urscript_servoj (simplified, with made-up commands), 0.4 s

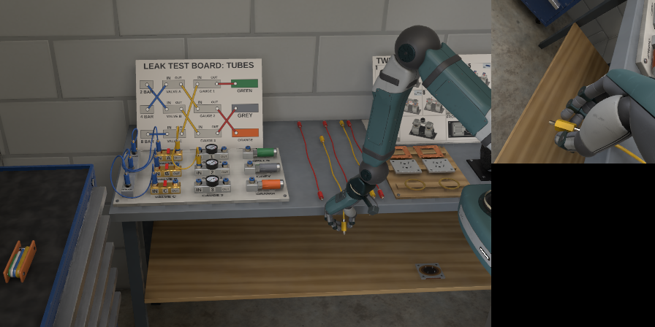R joints 48 50 125 -23 -38, 343 -323 759, -30 -22 -93, 93 -29 -24, 16, tips 15 31 124, 23 62 126, 6 62 125. Torso joints 661. Base. Camera 715 1037 1797, -5 -85 -52, -100 6 0
servoj([0.8309, 0.8735, 2.1839, -0.4045, -0.6658])
rq_move(212)
set_thumb([0.015, 0.031, 0.124])
set_index([0.023, 0.062, 0.126])
set_middle([0.006, 0.062, 0.125])
set_torso([0.661])
set_base([0.000, 0.000, 0.0000])

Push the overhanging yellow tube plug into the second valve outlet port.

servoj([0.8309, 0.8737, 2.1830, -0.4037, -0.6657])
rq_move(255)
set_thumb([0.015, 0.035, 0.124])
set_index([0.024, 0.056, 0.126])
set_middle([0.006, 0.054, 0.125])
